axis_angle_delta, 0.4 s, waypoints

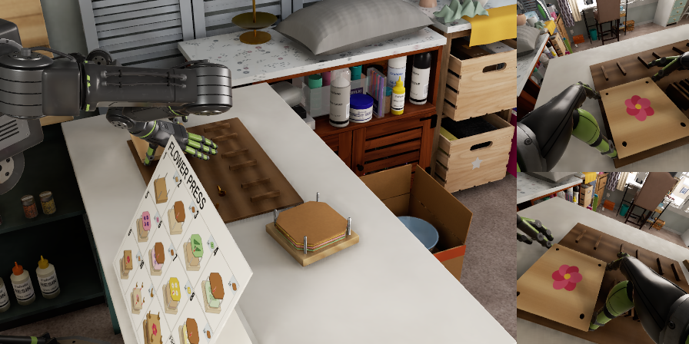R 445 -98 26, 17 28 -94, 83 -56 -2, 96, tips 9 -13 122, 17 106 124, 4 153 101, -18 147 95, -37 122 87. L 519 32 29, -22 -39 -89, -89 45 3, 96, tips 9 12 122, 17 -105 124, 4 -131 114, -17 -144 98, -32 -103 103. Base. Camera -494 -1170 870, 64 54 -54, 63 -78 -4

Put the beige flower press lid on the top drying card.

right position: 0.4 0.3 2.5; rotation: 0.69 -0.45 0.57 0.6; thumb: 0.7 0.1 0.1; index: 0.4 0.0 0.0; middle: 0.0 0.0 0.0; ring: 0.0 0.2 -0.2; little: 0.0 0.1 -0.2
left position: -0.2 -0.6 2.4; rotation: -0.66 0.30 -0.69 0.6; thumb: 0.6 0.0 0.1; index: 0.4 -0.1 0.0; middle: 0.0 0.0 0.0; ring: 0.0 0.0 0.0; little: 0.0 0.0 0.0
base: 0.0 0.0 0.0
